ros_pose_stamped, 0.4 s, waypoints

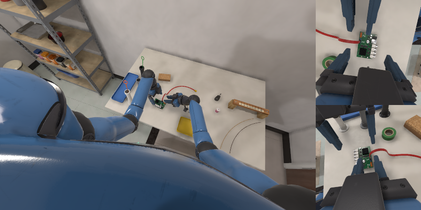R 546 94 93, 17 77 -62, 98 -22 0, 30. L 531 173 97, -6 -25 -97, -98 21 0, 94. Camera 90 20 885, 44 14 -89, 31 -95 0
right_pose: {position: {x: 0.5456, y: 0.0943, z: 0.0926}, orientation: {x: -0.702, y: -0.563, z: -0.340, w: 0.274}}
right_gripper: {position: 0.0303}
left_pose: {position: {x: 0.5306, y: 0.1726, z: 0.0970}, orientation: {x: 0.622, y: -0.772, z: 0.079, w: 0.101}}
left_gripper: {position: 0.0940}

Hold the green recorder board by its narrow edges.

right_pose: {position: {x: 0.5464, y: 0.0945, z: 0.0709}, orientation: {x: -0.702, y: -0.563, z: -0.340, w: 0.275}}
left_pose: {position: {x: 0.5315, y: 0.1727, z: 0.0757}, orientation: {x: 0.622, y: -0.772, z: 0.080, w: 0.101}}
